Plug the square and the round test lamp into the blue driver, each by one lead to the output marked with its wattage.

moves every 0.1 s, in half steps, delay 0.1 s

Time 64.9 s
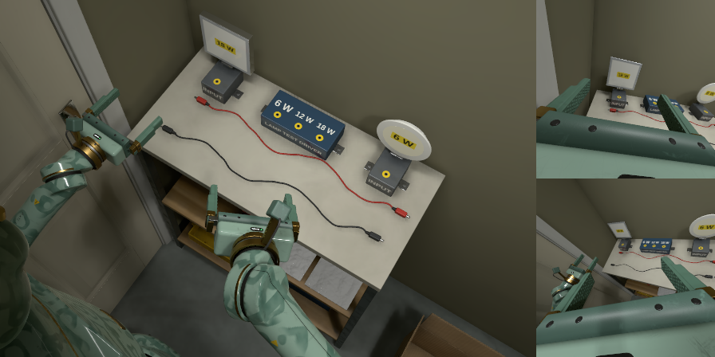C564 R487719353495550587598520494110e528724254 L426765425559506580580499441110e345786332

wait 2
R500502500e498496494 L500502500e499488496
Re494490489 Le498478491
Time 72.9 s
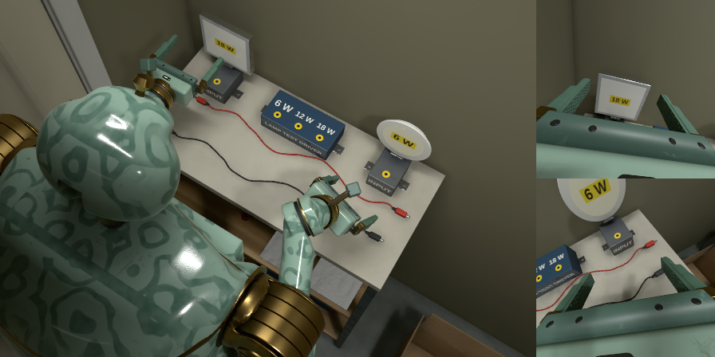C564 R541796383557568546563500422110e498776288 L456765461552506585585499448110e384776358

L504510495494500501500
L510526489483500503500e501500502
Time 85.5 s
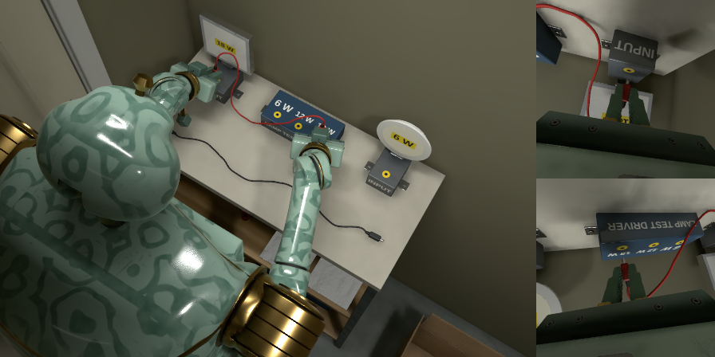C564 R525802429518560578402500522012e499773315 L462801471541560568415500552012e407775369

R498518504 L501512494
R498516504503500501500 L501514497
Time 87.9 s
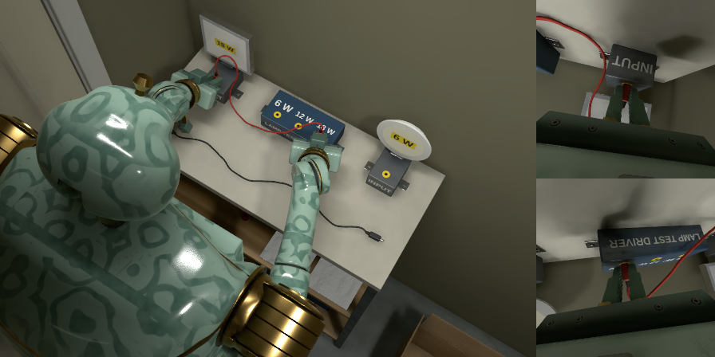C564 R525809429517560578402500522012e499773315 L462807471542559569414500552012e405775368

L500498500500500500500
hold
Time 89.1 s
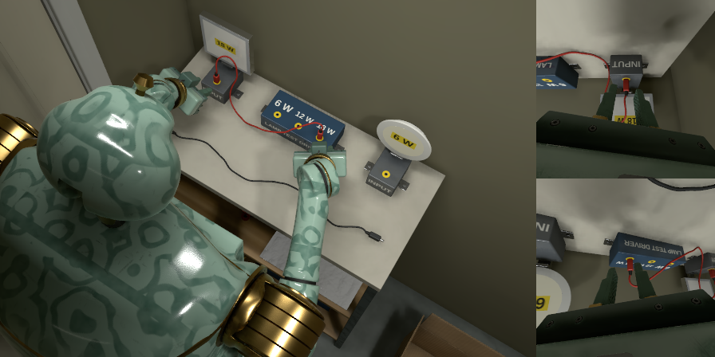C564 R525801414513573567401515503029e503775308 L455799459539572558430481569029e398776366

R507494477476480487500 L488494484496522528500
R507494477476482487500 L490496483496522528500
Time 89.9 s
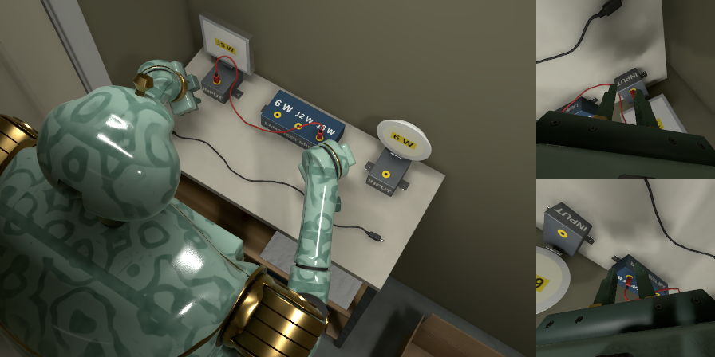C564 R528799404514590541410529467029e509772314 L450798452521587544470463588029e398775374

R508500479476482487500 L492500486496522528500
R510500478477482486500 L492500486496522528500
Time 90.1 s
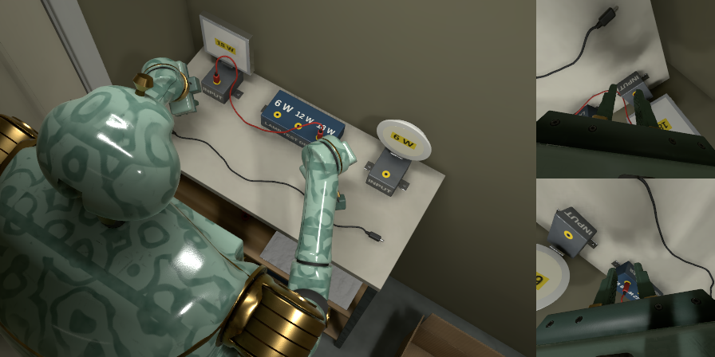C564 R529799401516593533415530458029e510772316 L449798451515590541482462591029e399775375

R510502478477482486500 L492502486496522528500
R511502477476482487500 L491504485496522528500
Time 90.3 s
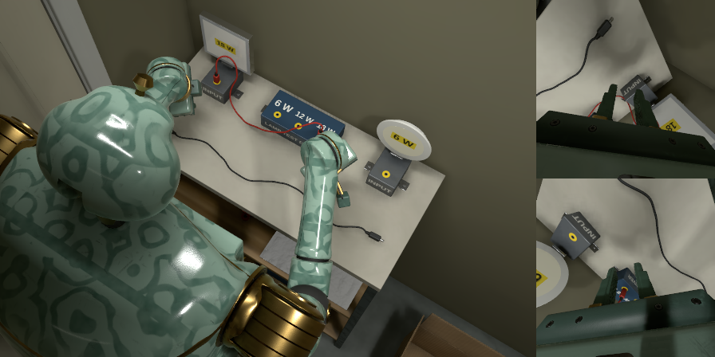C564 R530799399519595526420530449029e510771317 L448798449509592539494461592029e400774377

R511502477476480487500 L491502485496522528500
R511504477477480486500 L492502486496522528500
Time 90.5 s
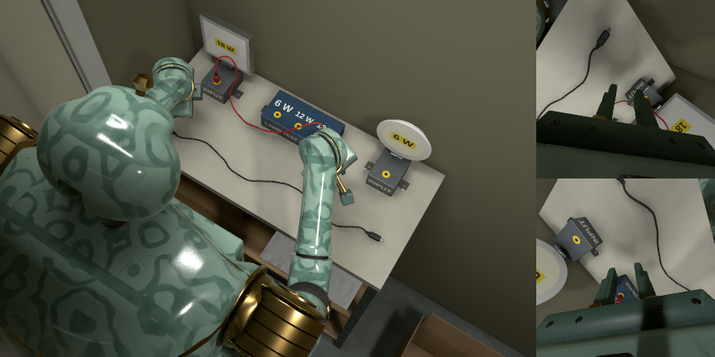C564 R532799396523596517426529439029e510771319 L447798447500593537509463593029e402774377

R513504476477482486500 L492504486496522528500
R515504474476482487500 L491506485496522528500
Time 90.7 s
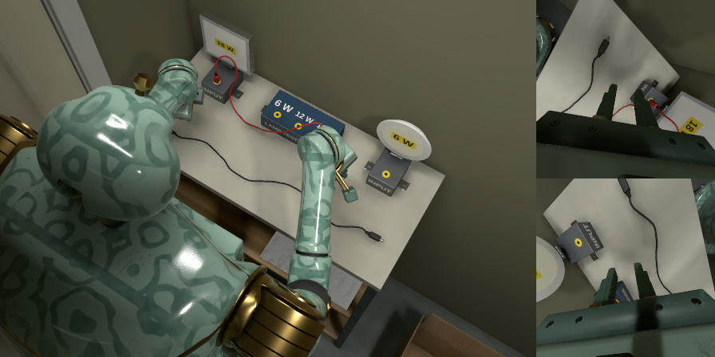C564 R533799394526596512432528433029e510771319 L446798446495593536518465592029e402774378

R514506473474482485500 L491506485496522528500
R514506473476482484500 L489508486496522528500
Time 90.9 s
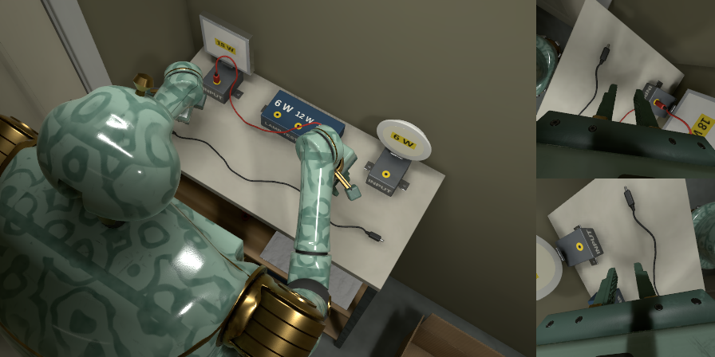C564 R534800391531595505438524426029e510770320 L446799445488593536530469590029e403774378

R515508472477482486500 L490508483496522528500
R518510468477482486500 L488508481496522528500
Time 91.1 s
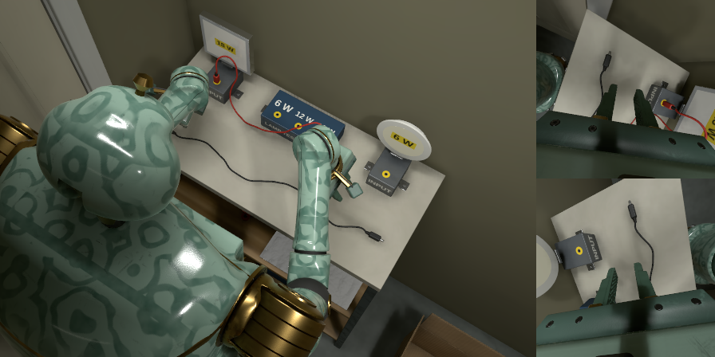C564 R536801388536593499445521419029e510770320 L444800443481592536540474588029e403773378

R517510466476482487500 L488510481496522528500
R520512464476482487500 L486514481496522528500
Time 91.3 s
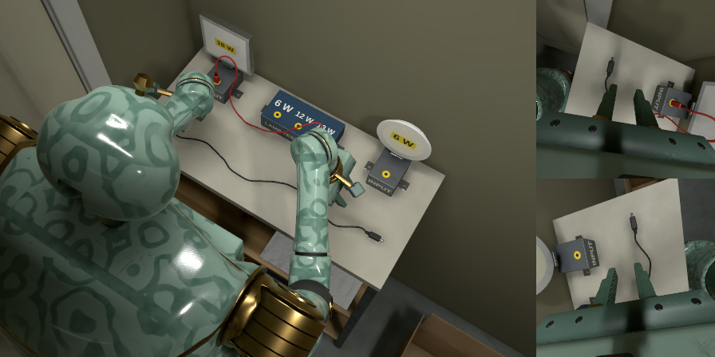C564 R538802385541591494451516414029e511771319 L443801441474590536550480584029e403774378

R520514464478482488500 L486516481495522526500
R520514464481484488500 L487514480496518524500
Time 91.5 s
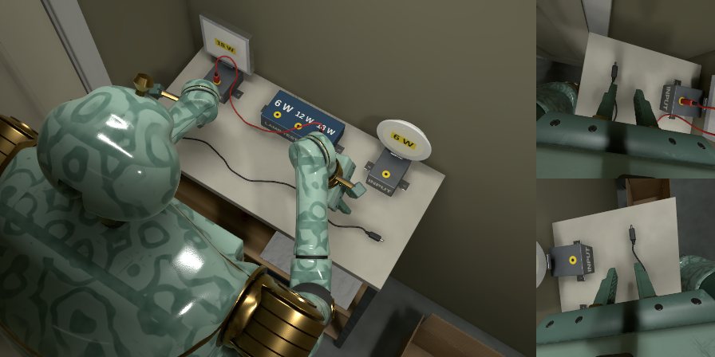C564 R540803381546588488458510410029e512771317 L442803439468587538559487580029e403774377

R519514465485488491500 L490512480497514518500
R515510472490492495500 L492512484498510513500
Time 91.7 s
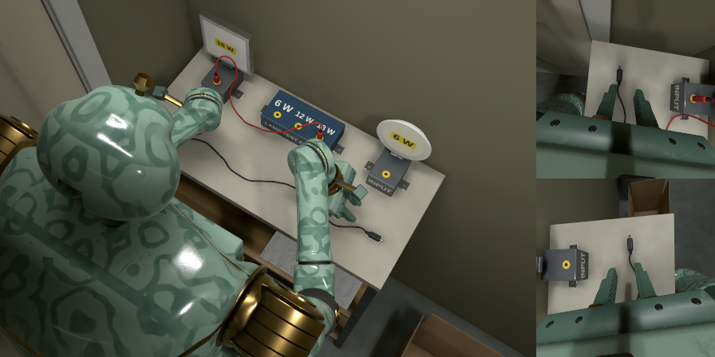C564 R542805377551585485465505407029e514771314 L440804437463584539566494575029e402774377

R508506483493494497500 L494508490500506507500
R505504492496498498500 L495504496
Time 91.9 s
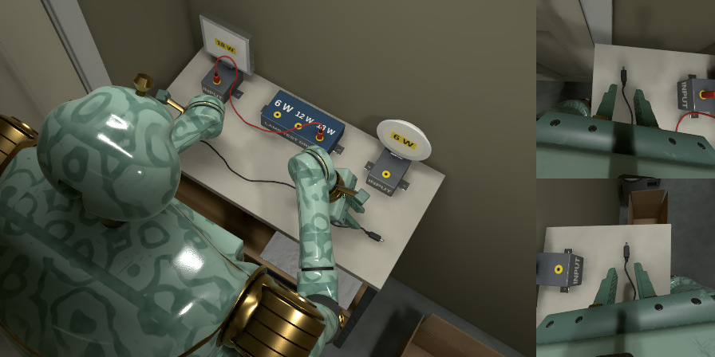C564 R544806374554583483468501405029e516772312 L440806435460582540569498572029e401774376

hold
L499500498500500500500
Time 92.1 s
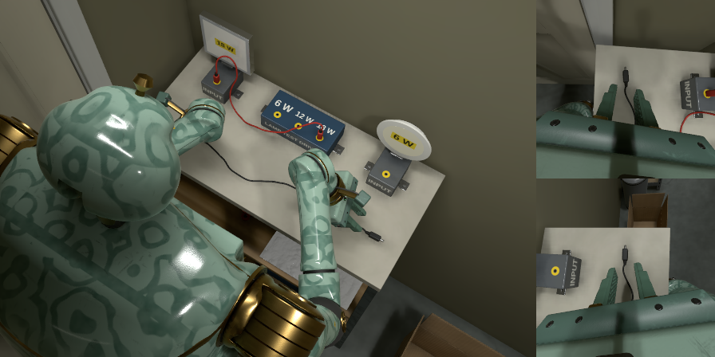C564 R545806373555582482469500405029e516772311 L439806435459582540570499572029e400774376

hold
L500498500
hold
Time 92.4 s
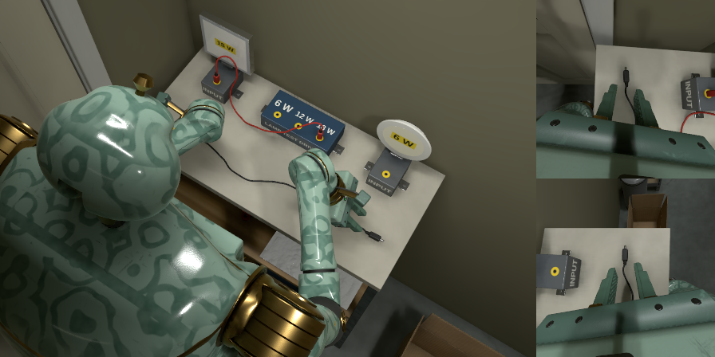C564 R545806373555582482469500405029e516772311 L439806435459582540570499572029e400774376

hold
L500498500
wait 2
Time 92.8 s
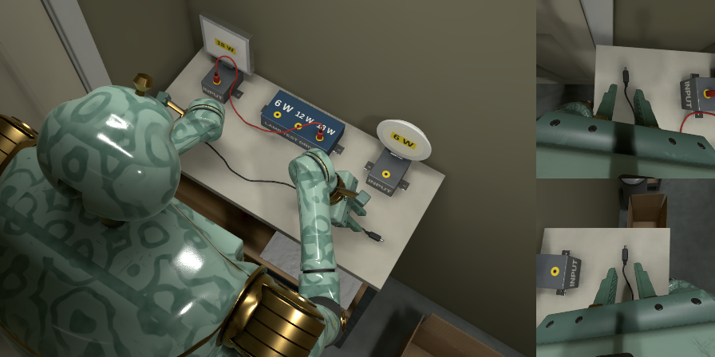C564 R545806373555582482469500405029e516772311 L439806435459582540570499572029e400774376

R512514497500508500500 L492514510500492500500
R526530493500516500500 L482530520500484500500
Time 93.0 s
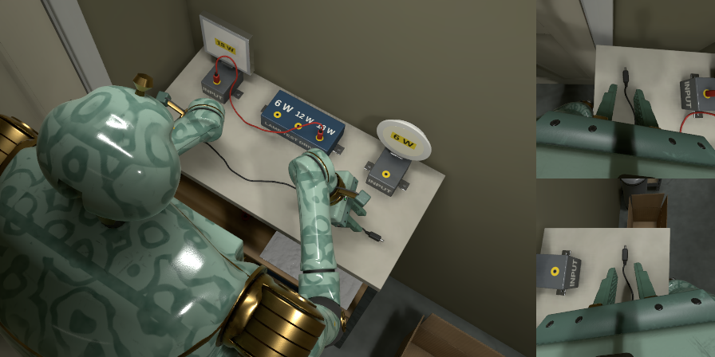C564 R545807373554582482468500405029e516772311 L439806435459582540569499572029e400774376

R535542492500526500500 L476542526500476500500
R536548490500530500500 L475546527500470500500
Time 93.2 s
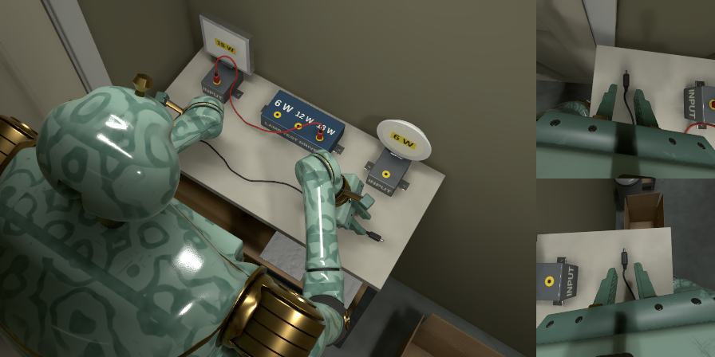C564 R549811372553582477461500408029e518771312 L436811438456582537563499577029e400774377

R530546488500520500500 L478544521500480500500
R523536491 L483536515
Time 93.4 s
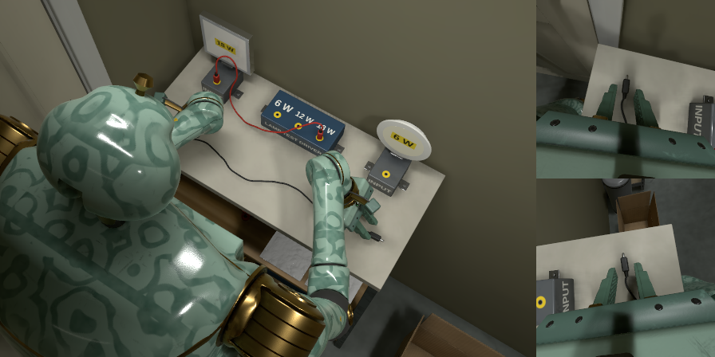C564 R553817371550582471451500413029e519770314 L434816441452582531554500584029e401773380

R515526493 L486526508
R508516498 L491516505
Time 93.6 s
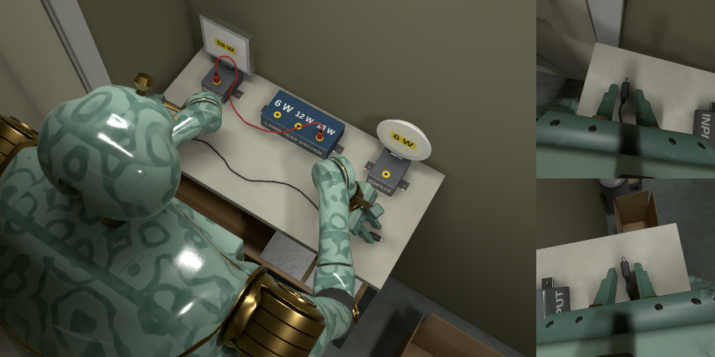C564 R555820370550582471450500414029e522769314 L432820442451582531554500584029e400773382

R503508498 L497510502
R502504499 L498504501
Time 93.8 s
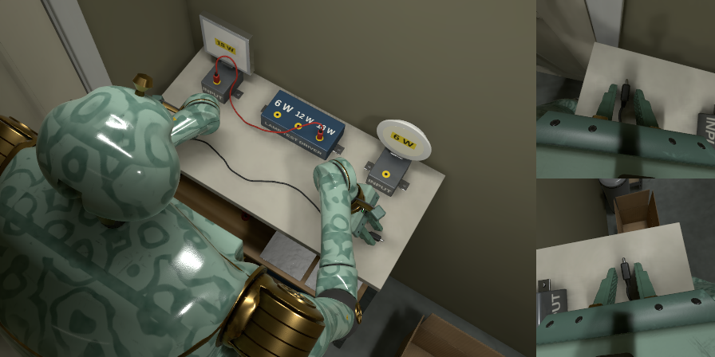C564 R556822370550582471450500413029e523768314 L431821443452582531554500584029e399773383

hold
hold
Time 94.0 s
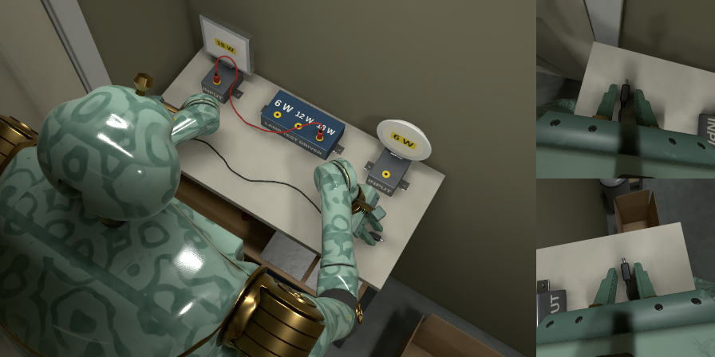C564 R556822370550582471450500413029e523768314 L431822443452582531554500584029e399772383

R499498498500500500471 L500498500500498500471
hold
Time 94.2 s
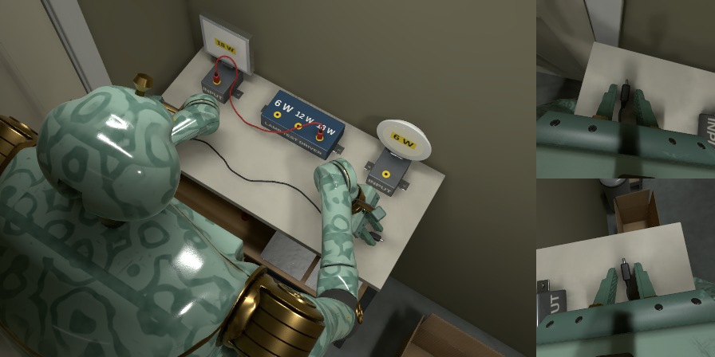C564 R556822370550582471450500413029e523768314 L431822443452582531554500584029e399772383

R500500500
hold
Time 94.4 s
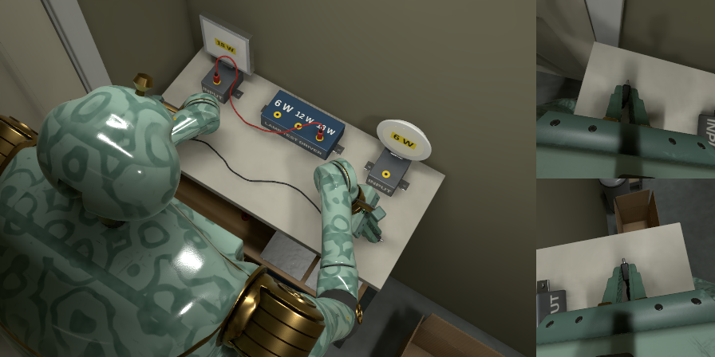C564 R556822369550582471450500413012e523768314 L431821443452582531553500585012e399772383

hold
L500500500
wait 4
L499502498
Le493500507
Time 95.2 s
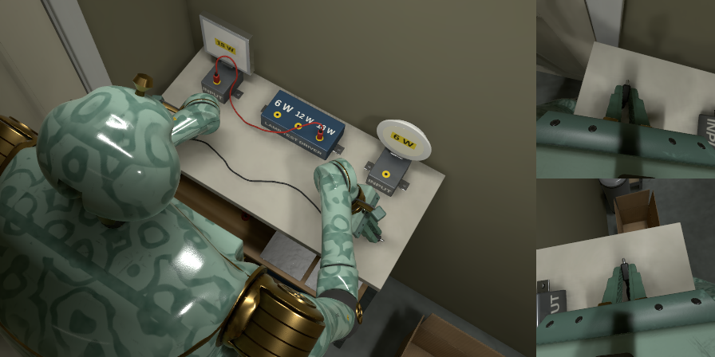C564 R556822369550582471450500413011e523768314 L431821443452582531553500585012e399772383

Re508498498
hold
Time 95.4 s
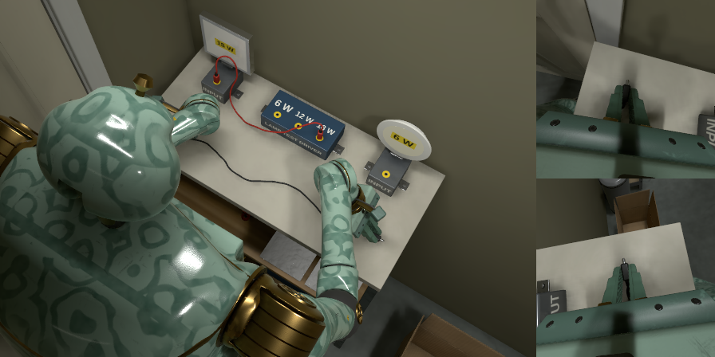C564 R556822369550582471450500413011e523769314 L431821443452582531553499585012e398772384

hold
R497480499504502502500 L501482497500498496500
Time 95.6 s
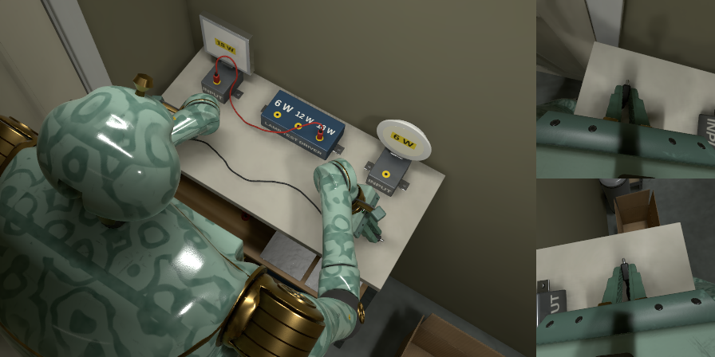C564 R556822370550582471450500413011e524768314 L431821443452582531553499585012e398772384

R497458499509506504500 L504462495499496491500
R497448499517514504500 L509448492499490484500
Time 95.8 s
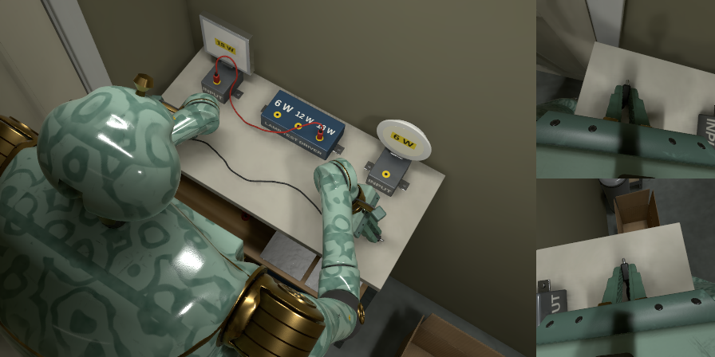C564 R555821370549582472450501414011e524769313 L431820443453582531553499585012e398773383

R498446501525520506500 L518444491503486477500
R499450506528522507500 L526450493502484473500
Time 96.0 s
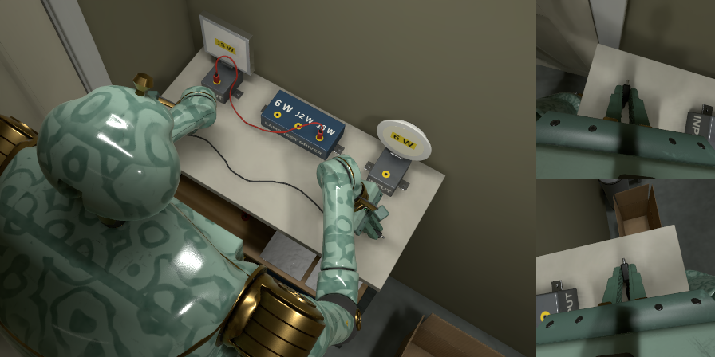C564 R555815370546585475446505416011e522770312 L432815442457585529550496587012e399773381

R501458509528522507500 L531460493501482471500
R500466512528522507500 L532466495502482473500
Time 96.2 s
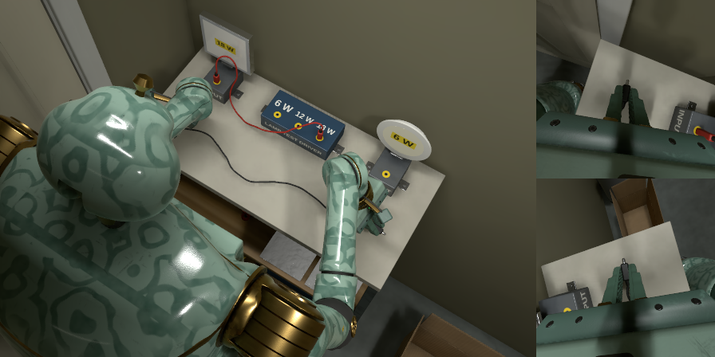C564 R555809370542589481439512422011e520771310 L435809441464589528544490589012e402774378

R499470514529522508500 L535470495502482473500
R501474513530522507500 L537474496503482470500
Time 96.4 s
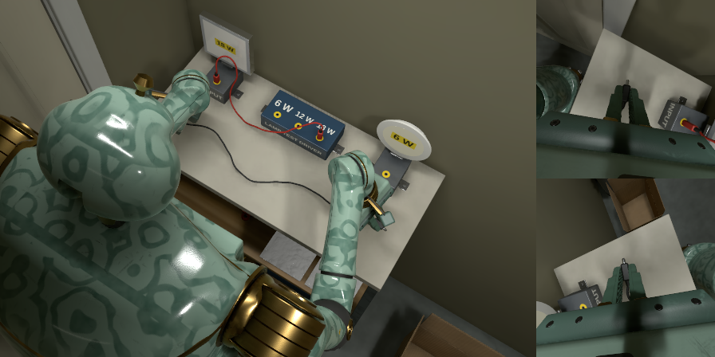C564 R555805372537592489430520431011e518771310 L440804440474593526534484593012e407774375

R502478515529520506500 L537476496503484470500
R501480516528520507500 L540480496501484471500
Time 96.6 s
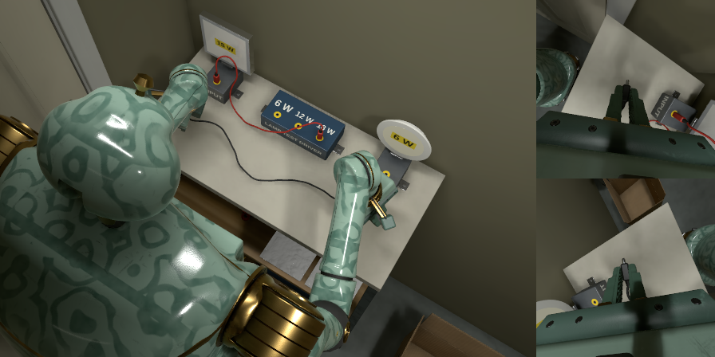C564 R555803373535594495426524438011e518772309 L443802440481595525528481594012e408774374

R501482516529522508500 L543482497501484471500
R502484518529522508500 L543484497503482470500
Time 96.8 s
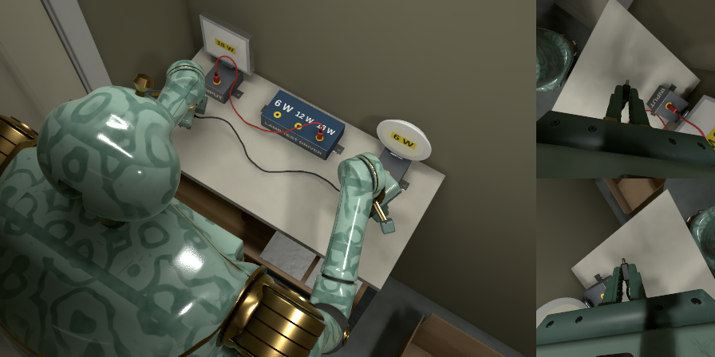C564 R555800375533594502421529446011e517772308 L447800439490596525520478595012e411773373

R503484520530522507500 L541486498503482470500
R503486520530522507500 L541486498502484473500
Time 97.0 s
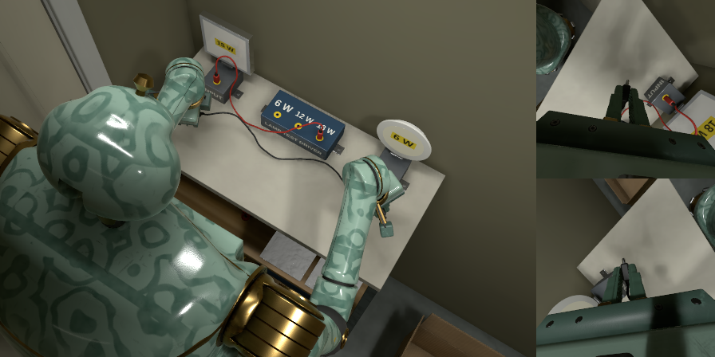C564 R555799377530595510415531457011e517772308 L452798439499597525511475596012e412773372

R503488520528520507500 L544488499501484471500e497500499
R504492521528520507500 L545490501503484470500e483502506
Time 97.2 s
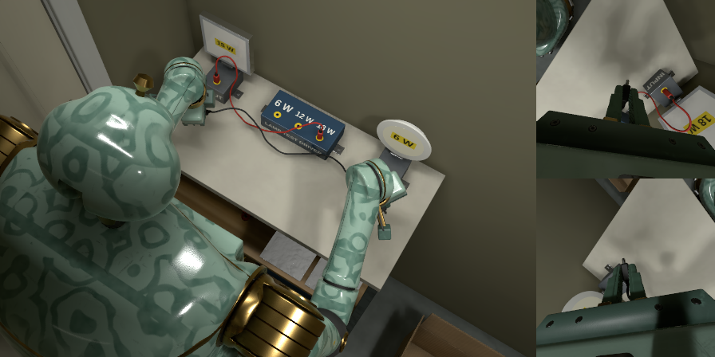C564 R556797379529594518411533468011e517772306 L457796439508596526502474597012e413773371

R505492523530522507500 L543492502503484470500e476504510
R504492521530522507500 L545494501503482470500e482504504
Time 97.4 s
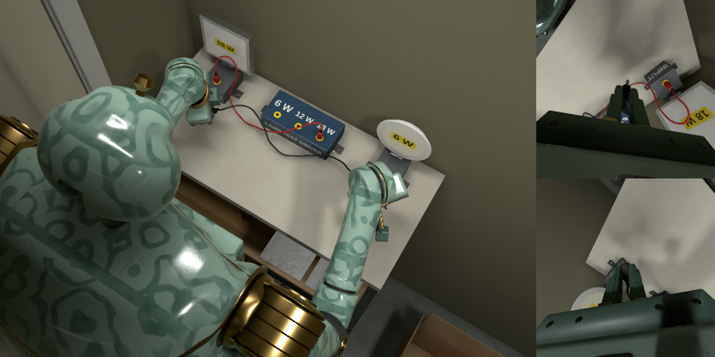C564 R556796382528592526408534478011e516773305 L462795439517595528493473596012e412773372

R504494521530522507500 L547494500503482470500
R505496523530522507500 L546496502503484470500
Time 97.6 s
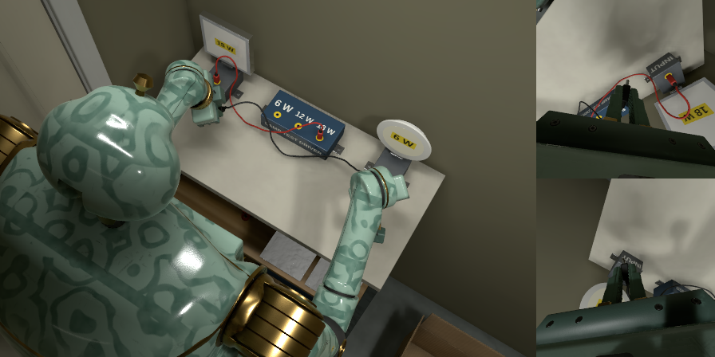C564 R557796384528590534406533490011e516773303 L467795439525592530483474595012e410774372

R506496525530520507500 L547496504503484470500
R506498525529520508500 L547498504503484470500
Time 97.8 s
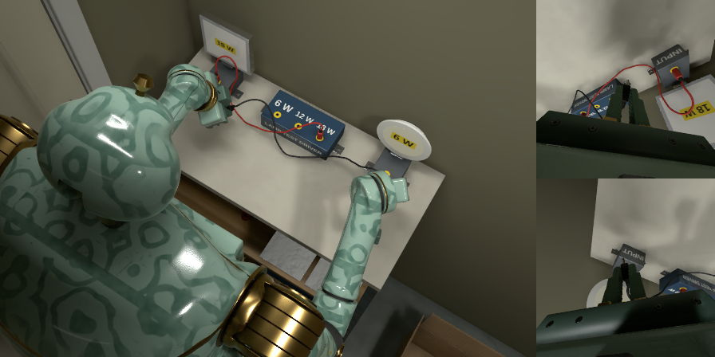C564 R557795387529586542405531502011e515774302 L472794440534588532474476593012e409774372

R506500525529522508500 L546500502501484471500
R506502525530522507500 L545502505501484471500
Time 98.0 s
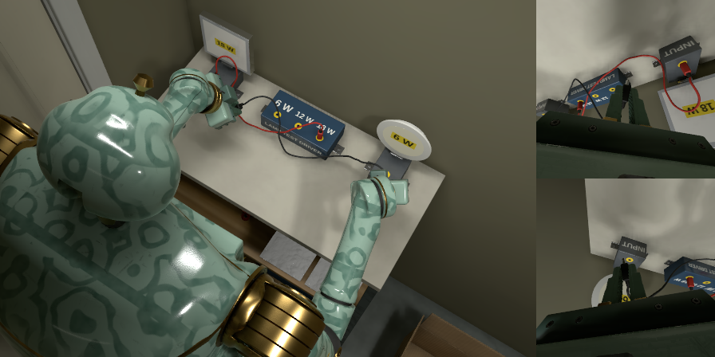C564 R558795390530582549405527513011e513774301 L477794440541584535466478591012e409774371

R507504526529522506500 L546504507503484470500
R508504528529522506500 L546506507503482470500
